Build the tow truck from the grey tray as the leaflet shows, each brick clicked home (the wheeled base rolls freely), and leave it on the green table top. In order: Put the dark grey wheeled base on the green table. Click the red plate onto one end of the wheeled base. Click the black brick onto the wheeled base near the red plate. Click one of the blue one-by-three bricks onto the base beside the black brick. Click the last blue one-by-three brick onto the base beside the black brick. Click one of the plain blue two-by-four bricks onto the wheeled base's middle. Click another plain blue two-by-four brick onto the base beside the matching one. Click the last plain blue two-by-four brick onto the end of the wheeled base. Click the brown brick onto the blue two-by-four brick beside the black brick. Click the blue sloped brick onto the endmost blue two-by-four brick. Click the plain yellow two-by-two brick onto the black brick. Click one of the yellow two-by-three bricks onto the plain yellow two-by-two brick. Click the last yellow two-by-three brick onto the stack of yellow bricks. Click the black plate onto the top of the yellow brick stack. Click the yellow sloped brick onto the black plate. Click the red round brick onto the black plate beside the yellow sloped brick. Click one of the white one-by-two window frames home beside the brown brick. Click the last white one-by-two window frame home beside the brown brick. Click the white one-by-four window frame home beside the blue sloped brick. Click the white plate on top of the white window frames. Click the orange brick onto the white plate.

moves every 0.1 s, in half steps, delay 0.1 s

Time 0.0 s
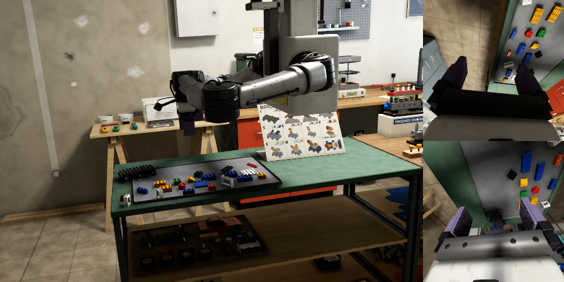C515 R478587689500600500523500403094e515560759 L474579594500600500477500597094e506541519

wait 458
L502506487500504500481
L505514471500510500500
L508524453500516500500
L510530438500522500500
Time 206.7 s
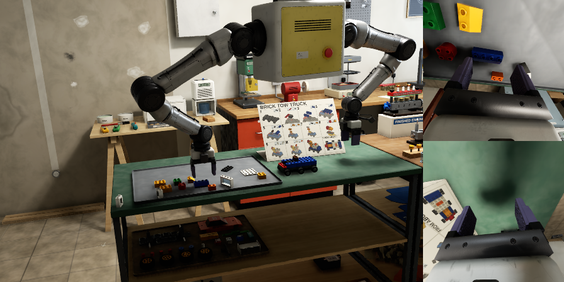C515 R659629700500600500522500403077e712520703 L483639639500600500598500521076e443542590

L495510497
hold
L500500500
hold
hold
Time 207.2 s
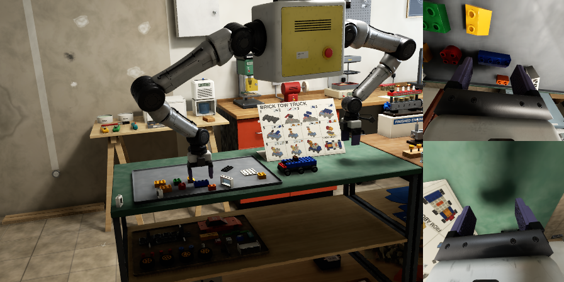C515 R659628700500600500522500403077e712520703 L481641639500600500598500522076e443542590

L500516500
L501530502
L501532502500498500500
L500526500
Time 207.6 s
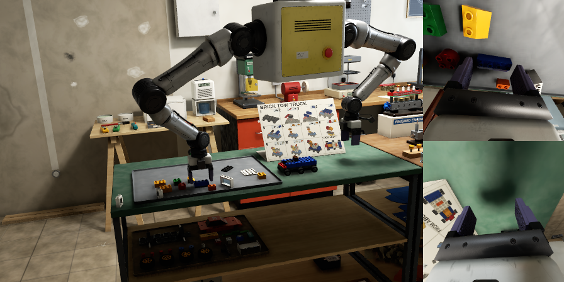C515 R659628700500600500522500403077e712520703 L481645639500600500598500522076e444544591

L500520500
L500514500
L500508500
hold
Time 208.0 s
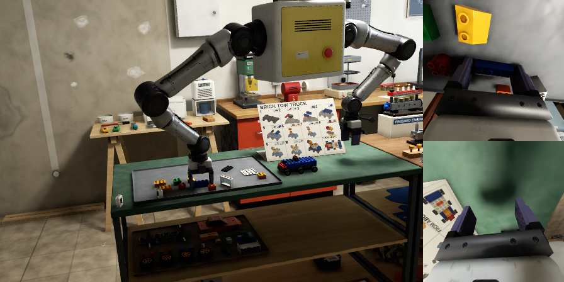C515 R659628700500600500522500403077e712520703 L481649639500600500597500522076e445547591

hold
L500500500500500500460
L500500500500500500460
L500500500500500500460
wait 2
L500500500500500500460
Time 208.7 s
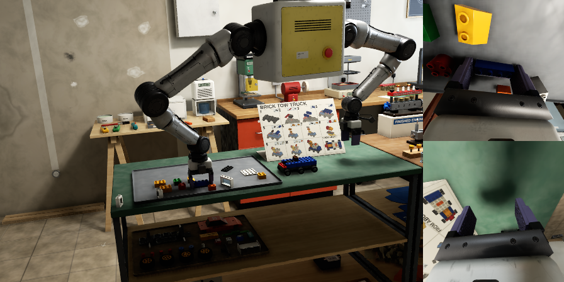C515 R659628700500600500522500403077e712520703 L481650639500600500597500522070e445547591

L500500500500500500490
L500500500500500500490
L500500500500500500490
Le494494513
hold
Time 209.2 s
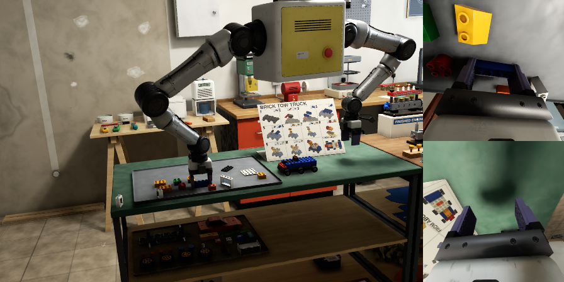C515 R659628700500600500522500403077e712520703 L481650639500600500597500522063e445547591

Le491492518
L502494499
L503478501
L511462503500496500500
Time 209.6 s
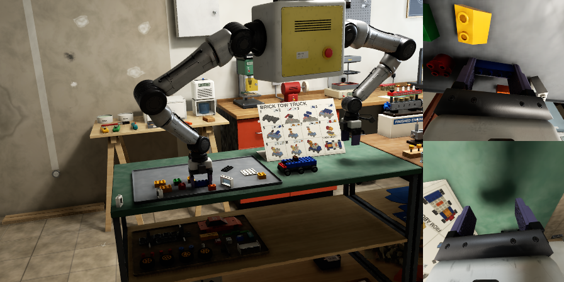C515 R659629700500600500522500403077e712520703 L481649639500600500597500522063e444545594

L528448510500488500500
L552444517500482500500
L577452524500474500500
L595466528500466500500
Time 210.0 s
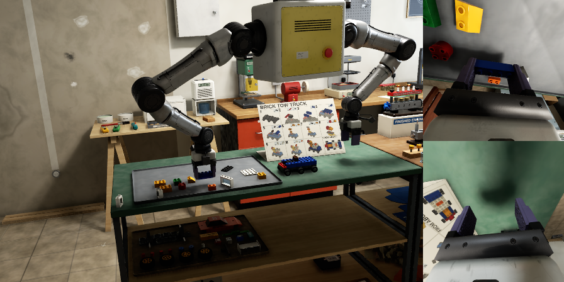C515 R659629700500600500522500403077e712520703 L487639641500600500595500530063e443543593

L607480531500462500500
L609490532500462500500
L607492531500462500500e558582538
L607492533500462500500e565580540
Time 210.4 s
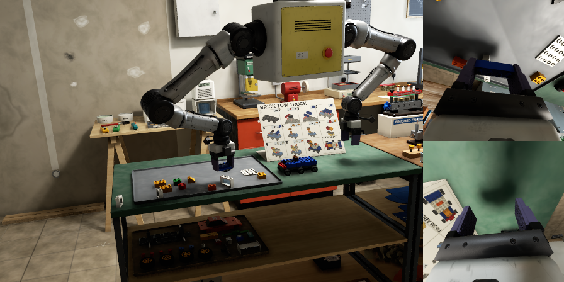C515 R659628700500600500522500403077e712520703 L508634647500600500584500554063e450557598

L607492533500462500500e575580537
L607492533500460500500e584578534
L607492531500460500500e590572532
L607492531500462500500e598566532
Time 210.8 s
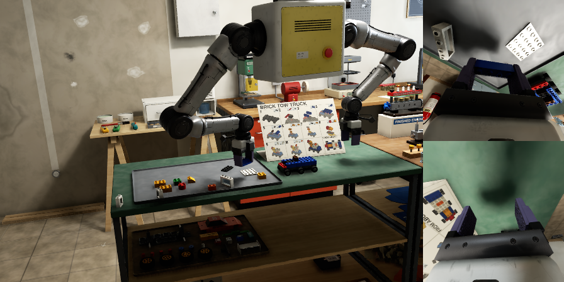C515 R659629700500600500522500403077e712520703 L531632654500600500566500575063e466574606

L607492533500462500500e604560530
L607490533500462500500e608554528
L607490531502462499500e611546525
L607492531502462499500e615536524
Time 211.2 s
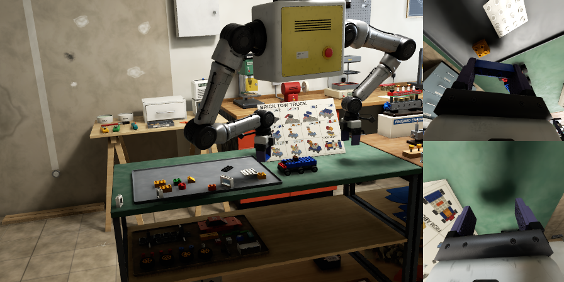C515 R659629700500600500522500403077e712520703 L554630661500600500542501591063e488587613

L607492531500462500500e617528524
L607492533499462498500e617520524
L607494531500462500500e616512522
L605498532500462500500e614502520
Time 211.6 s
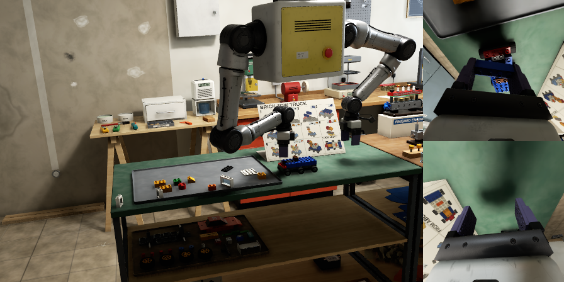C515 R659629700500600500522500403077e712520703 L577629668500600500514500599063e513593618

L605504532502462499500e609496520
L593512529502466499500e596490518
L576520520500474500500e576490514
L551524515499482498500e548490512
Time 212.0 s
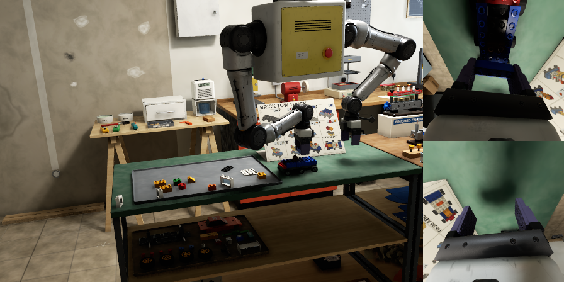C515 R659628700500600500522500403077e712520703 L598630674499600500487500599063e536593623

L526522509500490500500e521494512
L509516503500496500500e504498511
Le498500507
L500502500
